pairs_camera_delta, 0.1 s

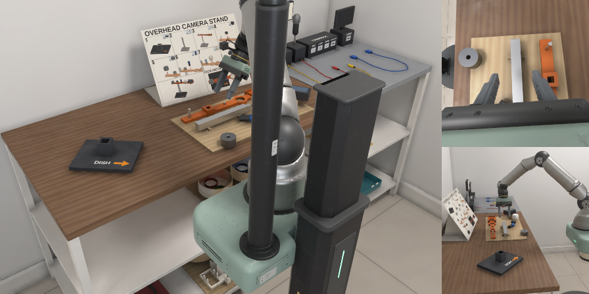R 8 -191 1510, -44 88 18, -62 -44 65, 55. Base. Camera 809, -1 -83 -56

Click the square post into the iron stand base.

position x=-10 y=+20 z=+15 rotation rx=-0.6 ry=+1.0 rz=+1.0 | base forward=+0 left=+0 turn_left=+0.0
